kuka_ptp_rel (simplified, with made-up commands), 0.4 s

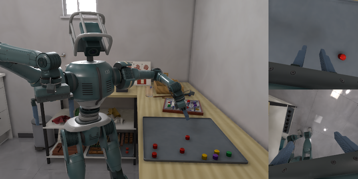R joints -21 128 34 112 -55 83 -141, 382 -291 291, 0 0 -100, 0 -100 0, 110. L joints 115 104 -123 123 -123 76 70, 349 505 94, 30 30 -91, 70 -71 0, 36. Torso joints 440. Base. Camera 1091 -431 583, -79 55 -26, 57 82 1

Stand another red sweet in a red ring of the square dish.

R: PTP_REL {A1 0.22, A2 0.13, A3 0.18, A4 -0.30, A5 0.31, A6 0.41, A7 -0.12}
L: PTP_REL {A1 -4.45, A2 -19.95, A3 -2.08, A4 -3.97, A5 1.93, A6 -4.93, A7 13.08}
SET_torso({t1 -3.1})
